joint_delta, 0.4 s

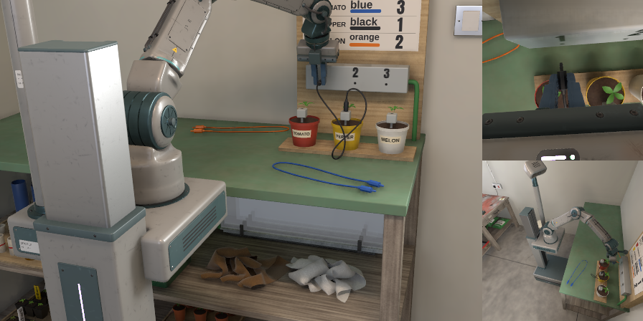R joints 0 44 -36 74 41 56 -45, 706 -210 192, 34 2 -94, 1 -100 -2, 12. Torso joints 536. Base. Camera -915 -595 540, 88 35 -33, 35 -93 -4

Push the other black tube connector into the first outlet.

R504513506491505493500488
